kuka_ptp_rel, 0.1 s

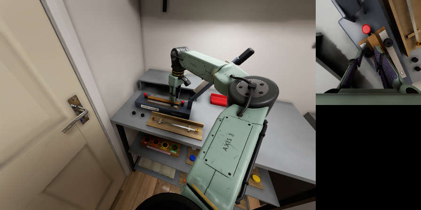R joints 34 114 -98 74 -65 89 168, 823 40 92, 0 0 -100, -77 64 0, 31. Torso joints 618. Base. Head 13 40. Camera 239 18 507, 75 17 -64, 22 -98 0

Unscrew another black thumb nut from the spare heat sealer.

PTP_REL {A1 0.02, A2 0.02, A3 -0.01, A4 0.04, A5 0.00, A6 -0.01, A7 0.05}
GRIP(0.0)
